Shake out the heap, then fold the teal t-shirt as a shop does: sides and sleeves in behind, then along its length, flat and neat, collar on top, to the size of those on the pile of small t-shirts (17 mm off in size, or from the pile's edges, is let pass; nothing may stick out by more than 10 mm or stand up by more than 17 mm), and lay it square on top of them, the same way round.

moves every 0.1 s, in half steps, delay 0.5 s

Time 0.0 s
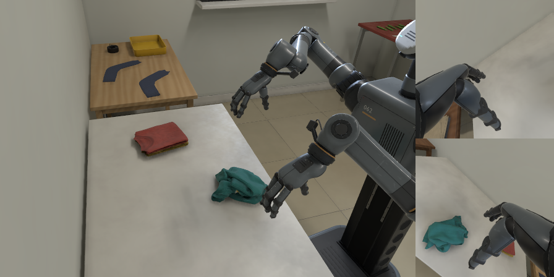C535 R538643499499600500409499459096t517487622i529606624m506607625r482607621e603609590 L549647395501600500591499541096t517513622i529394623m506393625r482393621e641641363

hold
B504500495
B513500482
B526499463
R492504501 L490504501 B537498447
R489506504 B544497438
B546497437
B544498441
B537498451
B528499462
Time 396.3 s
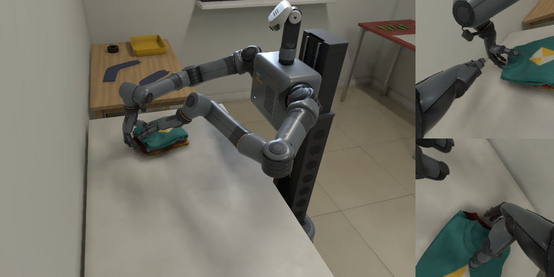C535 R427701539549582528428557459096t517487622i529606623m506607625r482607621e480659603 L460684506491600501599509489028t558397574i533358597m506347601r478356597e551649437

L526504540499498496500
L526502540499498496500
L525502538501500496500e481498513
L526504540500500494500
L525504538
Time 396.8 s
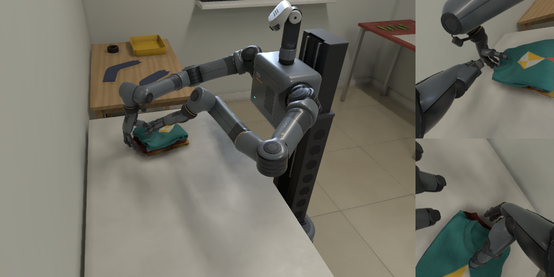C535 R427701539549582528428557459096t517487622i529606623m506607625r482607621e480659603 L465684514494600501599506490028t558397574i533358597m506347601r478356597e547650439

L525504538499498496500
L526506540501498496500
L524506540501500496500
L523506539499500496500
L526506540498498494500
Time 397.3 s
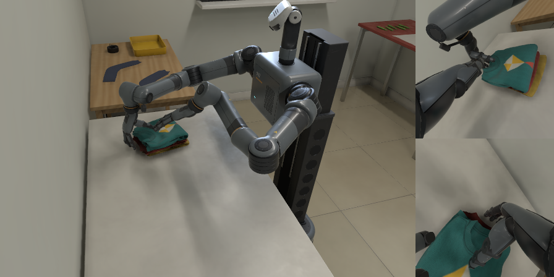C535 R427701539549582528428557459096t517487622i529606623m506607625r482607621e480658603 L472685525499600500600501491028t558397574i533358597m506347601r478356597e542651443

L526504540500498494500
L523506539
L523506539501500496500
L525506538
L526506540499500496500
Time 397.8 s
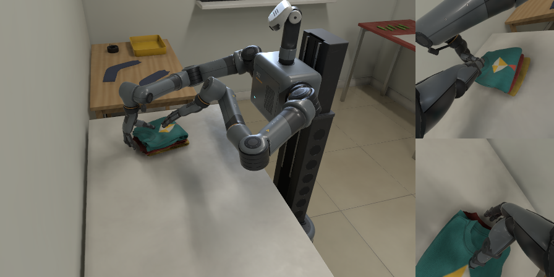C535 R427701539549582528428557459096t517487622i529606623m506607625r482607621e480659603 L480687537503600500600497493028t558397574i533358597m506347601r478356597e535653449

L527508542500500494500e475498534
L529508543499500492500
L530508545500502494500
L532510546500502494500
L532510544500502494500
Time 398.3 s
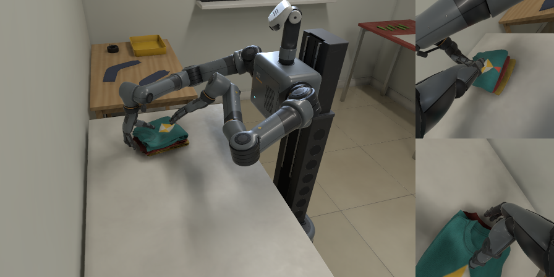C535 R427701539549582528428557459096t517487622i529606623m506607625r482607621e480659603 L487689547507600500600493494028t558397574i533358597m506347601r478356597e529655457

L527512544500502494500
L524514540500502494500
L523514539500502494500
L518514534
L512516530501502496500
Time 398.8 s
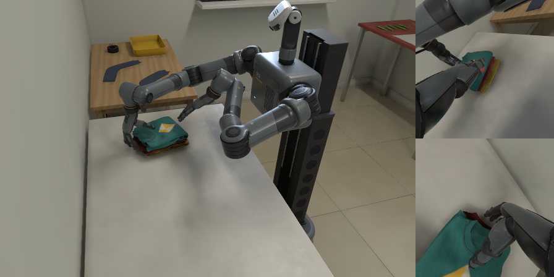C535 R427701539549582528428557459096t517487622i529606623m506607625r482607621e480659603 L495691560513599499599487493028t558397574i533358597m506347601r478356597e522656467

L506520523500502494500
L503526520503500495500
L499536517505498496500
L497544516505498496500
L496548512505498496500
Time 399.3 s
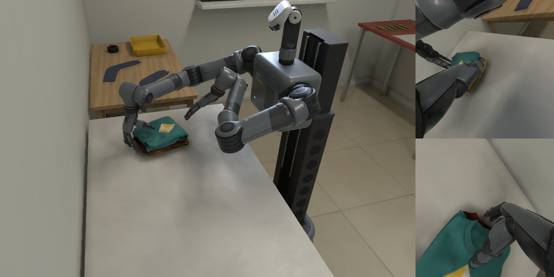C535 R427701539549582528428557459096t517487622i529606623m506607625r482607621e480659603 L501695570518598499598482491028t558397574i533358597m506347601r478356597e518658478

L497548509508500497500
L496542506506500498500
L494532500e504506494
L490520495502498499500
L489512493
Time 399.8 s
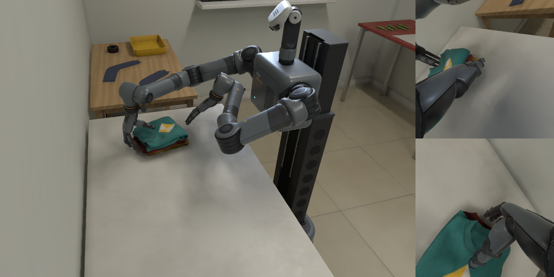C535 R427701539549582528428557459096t517487622i529606623m506607625r482607621e480659603 L501704576523597501597477491028t558397574i533358597m506347601r478356597e519662482

L494506496
hold
hold
L500500500
hold
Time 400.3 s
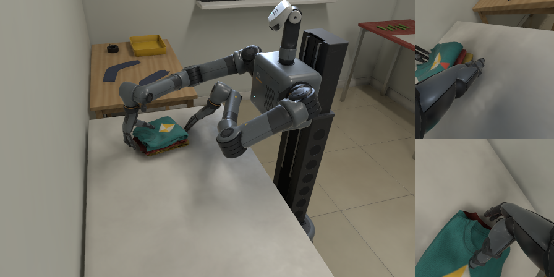C535 R427701539549582528428557459096t517487622i529606623m506607625r482607621e480659603 L499714576525597505597476491028t558397574i533358597m506347601r478356597e521666481

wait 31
R503500501 L499500498
L497500499
R503500501 L497500499
R505500503 L497502499
R505498503 L497502497
R505498503 L495502497
hold
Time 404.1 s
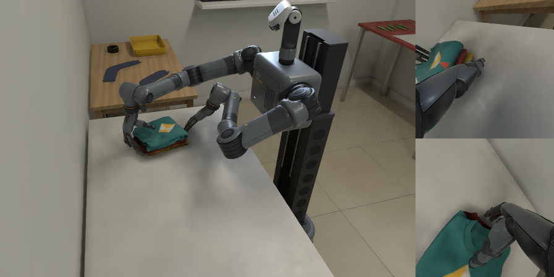C535 R428701539549582528428557459096t517487622i529606623m506607625r482607621e480659603 L499714576525597505597476491028t558397574i533358597m506347601r478356597e521666480

R503500501 L497502499
hold
hold
L497500499r500499499
hold
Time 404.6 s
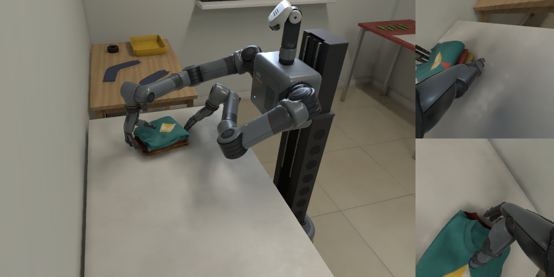C535 R429701539549582528428557459096t517487622i529606623m506607625r482607621e480659604 L498715575524597505597476491028t558397574i533358597m506347601r478356597e521666479

hold
Lr500499498
Rm500499500
hold
hold
Lr500500499
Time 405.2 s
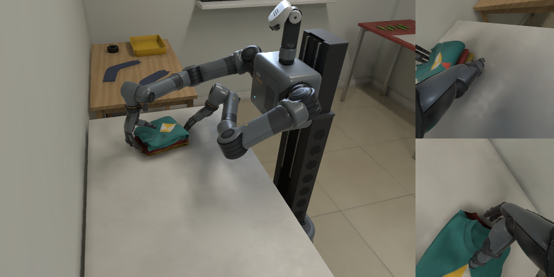C535 R429701540549582528428557459096t517487622i529606623m506608625r482607621e481659604 L497715575524597505597476491028t558397574i533358597m506347601r478356597e521666479

Lr500500501
Lr500499499
Lr500499500
hold
Rm500499500
Lr500499498
Lr500500499
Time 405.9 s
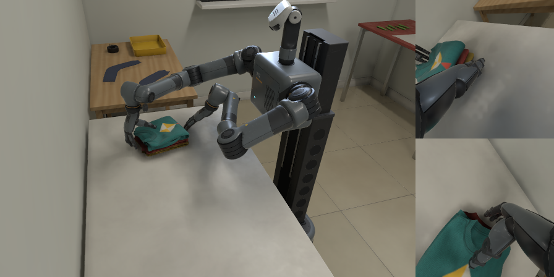C535 R429701540549582528428557459096t517487622i529606623m506607625r482607621e481659604 L497715575525597505597476491028t558397574i533358597m506347601r478356597e521666479

Lr500499498
Lr500500499
hold
Lr500500501
Lr500500501
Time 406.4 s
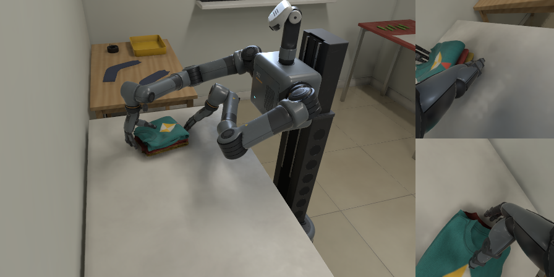C535 R429701540549582528428557459096t517487622i529606623m506607624r482607621e481659604 L497715575525597505597476491028t558397574i533358597m506347601r478356597e521666479

Rm500499500
hold
hold
hold
hold
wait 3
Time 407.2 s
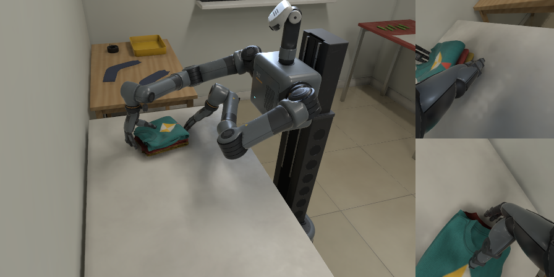C535 R429701540549582528428557459096t517487622i529606623m506607624r482607621e481659604 L497715575525597505597476491028t558397574i533358597m506347601r478356597e521666479

Lr500500499
hold
hold
hold
hold
hold
Rm500499501
hold
hold
Rm500499500
hold
hold
hold
hold
hold
hold
hold
hold
hold
hold
hold
hold
hold
hold
Rm500499499
hold
hold
hold
hold
Rm500500501
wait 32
R495496497 L508496504
R490490495 L513490506
R489482493 L513480506499500503500
R488474496497500503500 L511474503
R487462504494500508500 L512466498498500507500
R488452515494500513500 L513460494499498509500
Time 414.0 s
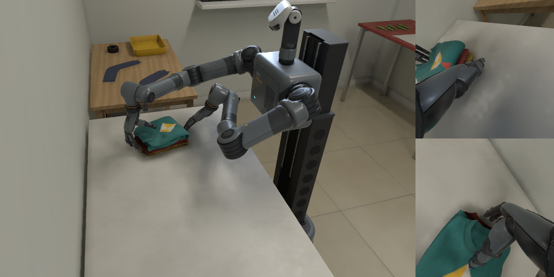C535 R429701540549582528428557459096t517487622i529606623m506607625r482607621e481659604 L497715575525597505597476491028t558397574i533358597m506347601r478356596e521666479

R490450520494500513500e495482535 L512458492499498509500
R489454523493500511500 L509464489497498509500
R487466523493498511500 L509474489496496508500
R487480523492496513500 L507482489498496507500e496486495
R485486524488494515500 L505488490499498509500
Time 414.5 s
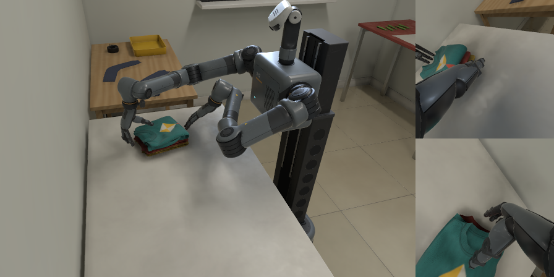C535 R425695539547584526427554458096t517487622i529606623m506607625r482607621e480656603 L500709576522598504597479492028t558397574i533358597m506347601r478356596e520665480

R487488523488492515500 L503492489498498507500
R489490525488490515500 L503494489498498507500
R487490525487490517500 L501494489498498507500
R486492528489490516500 L500494487498496507500
R486492528488490515500 L498494488498496507500
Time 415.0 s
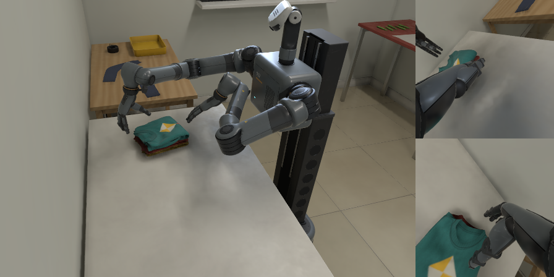C535 R422685545536591521422541454096t517487622i529606623m506607625r482607621e480654613 L503700573513599503599487495028t558397574i533358597m506347601r478356596e519661479

R486494528486492515500 L496496489498498507500
R484494528486492515500 L496496487498498507500
R485494530488490515500 L493496485500498506500
R485496532488490515500 L493498485500496506500
R485498532487492517500 L493498485498496507500
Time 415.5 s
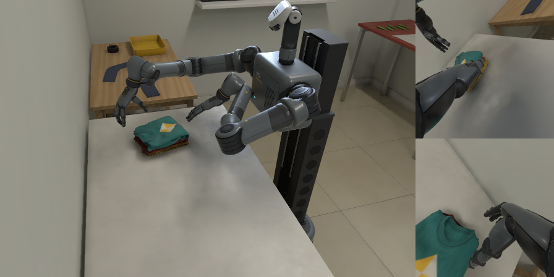C535 R417682552519597512421523443096t517487622i529606623m506607625r482607621e483657625 L503698570506600502600494498028t558397574i533358597m506347601r478356596e519660477

R484498533487492517500 L491498486498498507500
R485498532490492514500 L490498489498498507500
R488500527491492511500 L490500489500498506500
R490500520492494509500 L492500490499498504500
R492500513494498506500 L496500493
